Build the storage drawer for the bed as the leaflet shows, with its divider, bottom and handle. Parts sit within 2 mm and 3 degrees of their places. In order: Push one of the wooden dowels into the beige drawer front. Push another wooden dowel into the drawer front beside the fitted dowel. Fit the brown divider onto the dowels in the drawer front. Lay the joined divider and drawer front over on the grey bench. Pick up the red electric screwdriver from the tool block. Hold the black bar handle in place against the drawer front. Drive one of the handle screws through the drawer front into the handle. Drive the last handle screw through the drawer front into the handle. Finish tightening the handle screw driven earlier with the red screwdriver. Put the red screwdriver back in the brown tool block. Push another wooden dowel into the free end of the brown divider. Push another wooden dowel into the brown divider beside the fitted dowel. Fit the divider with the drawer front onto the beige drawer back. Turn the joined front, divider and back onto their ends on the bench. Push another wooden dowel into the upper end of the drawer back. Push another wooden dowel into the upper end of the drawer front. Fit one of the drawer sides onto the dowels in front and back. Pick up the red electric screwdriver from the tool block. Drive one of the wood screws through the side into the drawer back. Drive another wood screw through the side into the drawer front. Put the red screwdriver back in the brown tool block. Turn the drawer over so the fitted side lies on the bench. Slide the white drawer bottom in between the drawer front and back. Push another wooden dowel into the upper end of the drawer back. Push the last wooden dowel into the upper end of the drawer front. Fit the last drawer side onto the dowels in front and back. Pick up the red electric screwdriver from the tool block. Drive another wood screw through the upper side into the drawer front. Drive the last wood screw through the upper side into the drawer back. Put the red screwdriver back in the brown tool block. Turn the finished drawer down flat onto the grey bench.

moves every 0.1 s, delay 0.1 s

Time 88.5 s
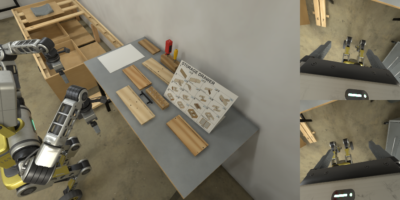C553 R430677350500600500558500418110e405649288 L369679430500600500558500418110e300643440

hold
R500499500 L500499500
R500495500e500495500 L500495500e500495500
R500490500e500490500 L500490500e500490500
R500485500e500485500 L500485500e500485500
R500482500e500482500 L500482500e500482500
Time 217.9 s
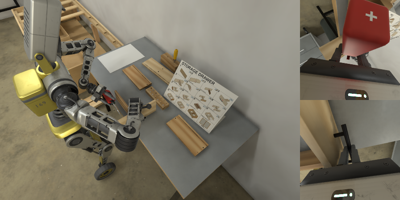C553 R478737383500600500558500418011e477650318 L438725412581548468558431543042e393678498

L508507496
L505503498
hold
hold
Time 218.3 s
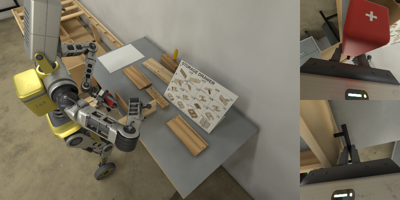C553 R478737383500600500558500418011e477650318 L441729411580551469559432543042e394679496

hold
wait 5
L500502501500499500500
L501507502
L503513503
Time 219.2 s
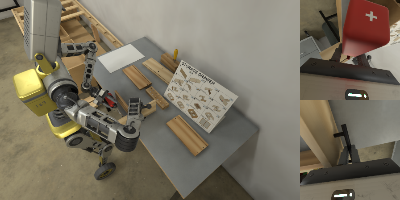C553 R478737383500600500558500418011e477650318 L441729411581550470559432543042e394680496

L504517504
L504516503
L504512501
L503506500
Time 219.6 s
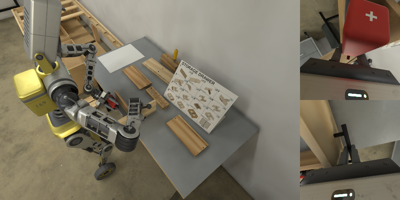C553 R478737383500600500558500418011e477650318 L442736412581550470559432544042e393682496

L502502500
hold
hold
L500499500
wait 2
L500500500
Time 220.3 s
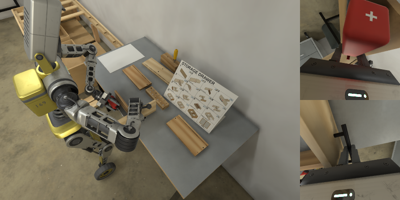C553 R478737383500600500558500418011e477650318 L444737412581550470559432544042e393682495

L501500499
L501500499500499500500
L501500499
L501500499
L502500499
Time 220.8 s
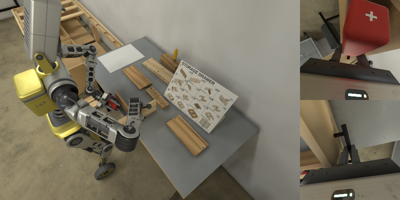C553 R478737383500600500558500418011e477650318 L444738412581550470558432544042e393683495

L502500499
L501500499
L500499499
L500499499
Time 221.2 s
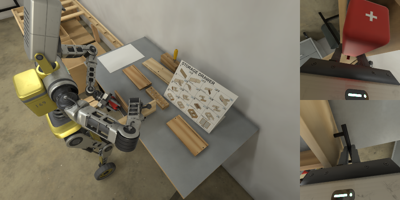C553 R478737383500600500558500418011e477650318 L445738411581550470559432544042e393683494

hold
hold
hold
L500500499
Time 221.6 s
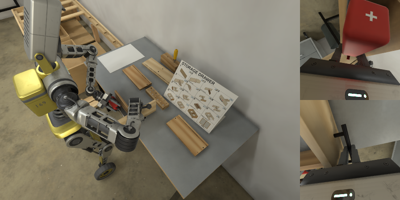C553 R478737383500600500558500418011e477650318 L445738411581550470559432544042e394683494

L501500497
L502499496
L503499495
R500500501500501500500 L503499496
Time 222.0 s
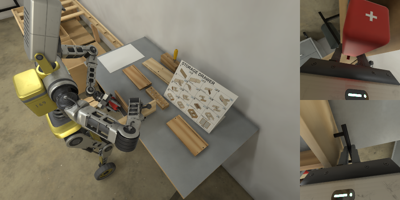C553 R478737383500600500558500418011e477650318 L446738410581550470558432544042e395683493

L502500497
L501499498
L501499498
hold
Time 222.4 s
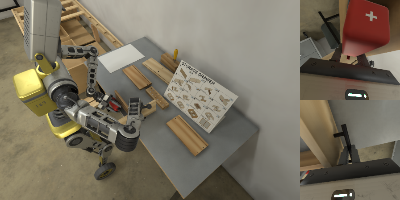C553 R478738383500600500557500418011e477651319 L446738409581551470559432544042e395684492

R499499501501501500500
R499499502
R498499503501502501500 L501499498
R498500503502503501500 L502499497
